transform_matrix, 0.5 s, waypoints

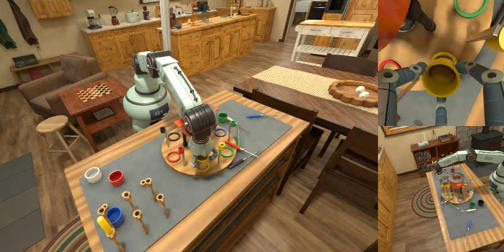R 610 -138 95, -19 19 -96, 93 -27 -24, 51, tips 0 -33 147, 29 17 146, -29 18 147. Base. Camera 973 -476 639, -62 49 -61, 65 75 -6
matrix: 0.308 0.932 -0.189 0.610 0.942 -0.272 0.195 -0.138 0.130 -0.238 -0.963 0.095; gripper: 0.051; thumb: 0.000 -0.033 0.147; index: 0.029 0.017 0.146; middle: -0.029 0.018 0.147
base: 0.000 0.000 0.000

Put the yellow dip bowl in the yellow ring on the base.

matrix: 0.308 0.934 -0.183 0.607 0.942 -0.273 0.194 -0.135 0.131 -0.232 -0.964 0.078; gripper: 0.037; thumb: 0.000 -0.020 0.143; index: 0.013 0.007 0.140; middle: -0.013 0.008 0.141
